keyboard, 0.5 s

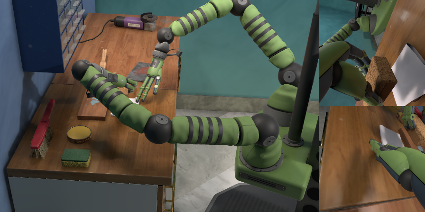R 8 1052 1779, 4 100 5, -54 6 -84, 31, tips 62 122 85, 27 163 112, 4 174 119. L -141 961 1635, 9 71 70, -100 8 4, 68, tips 15 4 146, 23 -78 144, 6 -79 144. Camera 1921, 1 54 84, 100 -2 0

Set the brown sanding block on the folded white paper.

R> x1 L> d9 f43 s2 e4 x15
